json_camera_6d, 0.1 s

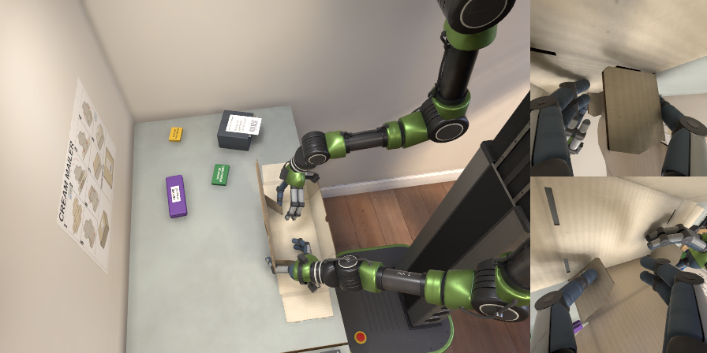R 63 104 1270, -22 93 29, 42 36 -84, 60, tips 0 -40 145, 12 38 146, -12 38 146. L 55 227 1223, -48 -23 85, -84 42 -36, 81, tips 0 50 145, 12 -47 147, -12 -48 146. Base. Camera 1180, -1 -54 -84
{"right": {"position": [0.063, 0.104, 1.270], "rotation": [0.883, 0.061, 0.465, 0.416, 0.357, -0.836], "gripper": 0.060, "thumb": [0.000, -0.040, 0.145], "index": [0.012, 0.038, 0.146], "middle": [-0.012, 0.038, 0.146]}, "left": {"position": [0.055, 0.227, 1.223], "rotation": [0.267, 0.879, 0.394, -0.835, 0.415, -0.360], "gripper": 0.081, "thumb": [0.000, 0.050, 0.145], "index": [0.012, -0.047, 0.147], "middle": [-0.012, -0.048, 0.146]}, "base": [0.000, 0.000, 0.000]}

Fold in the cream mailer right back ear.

{"right": {"position": [0.046, 0.122, 1.258], "rotation": [0.918, 0.073, 0.391, 0.339, 0.371, -0.865], "gripper": 0.059, "thumb": [0.000, -0.038, 0.145], "index": [0.012, 0.038, 0.147], "middle": [-0.012, 0.038, 0.147]}, "left": {"position": [0.057, 0.233, 1.231], "rotation": [0.256, 0.894, 0.368, -0.829, 0.399, -0.393], "gripper": 0.081, "thumb": [0.000, 0.048, 0.146], "index": [0.012, -0.052, 0.148], "middle": [-0.012, -0.048, 0.146]}, "base": [0.000, 0.000, 0.000]}
